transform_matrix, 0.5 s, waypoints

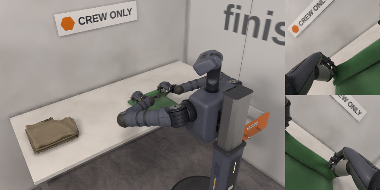R 663 -113 859, 60 3 -80, 80 3 60, 0, tips 18 46 121, 22 59 126, 4 54 125, -12 49 122, -27 51 109. L 667 108 859, 60 -1 -80, -80 1 -60, 0, tips 19 -49 120, 21 -62 127, 3 -52 124, -13 -50 122, -28 -52 109. Base. Camera -731 952 1877, 72 -46 -51, -56 -83 -4
right matrix: -0.043 0.802 0.596 0.663 0.999 0.033 0.027 -0.113 0.002 0.596 -0.803 0.859; gripper: 0.000; thumb: 0.018 0.046 0.121; index: 0.022 0.059 0.126; middle: 0.004 0.054 0.125; ring: -0.012 0.049 0.122; little: -0.027 0.051 0.109
left matrix: -0.011 -0.801 0.598 0.667 -1.000 0.007 -0.008 0.108 0.002 -0.598 -0.801 0.859; gripper: 0.000; thumb: 0.019 -0.049 0.120; index: 0.021 -0.062 0.127; middle: 0.003 -0.052 0.124; ring: -0.013 -0.050 0.122; little: -0.028 -0.052 0.109
base: 0.000 0.000 0.000

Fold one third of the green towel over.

right matrix: -0.043 0.785 0.618 0.658 0.999 0.033 0.028 -0.112 0.002 0.618 -0.786 0.852; thumb: 0.022 0.080 0.099; index: 0.020 0.031 0.113; middle: 0.005 0.042 0.118
left matrix: -0.011 -0.788 0.616 0.662 -1.000 0.010 -0.006 0.108 -0.002 -0.616 -0.788 0.853; thumb: 0.022 -0.079 0.100; index: 0.020 -0.031 0.113; middle: 0.005 -0.043 0.119; little: -0.027 -0.053 0.109
